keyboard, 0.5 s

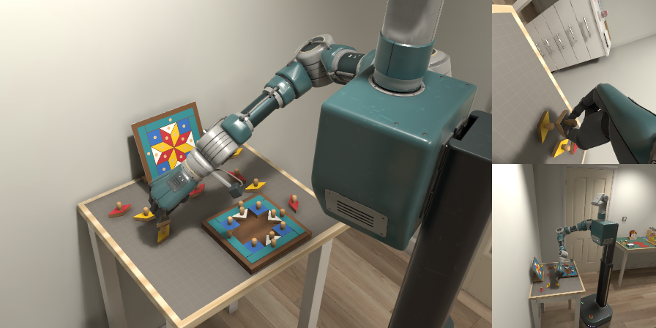R -168 835 894, -34 89 30, -68 -1 -73, 3, tips 15 33 124, 16 57 126, 6 45 65, -10 42 58, -21 41 53. Camera 923, 2 61 80, 100 -3 0

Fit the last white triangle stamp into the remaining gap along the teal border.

> d71 f1 s12 q20 x3
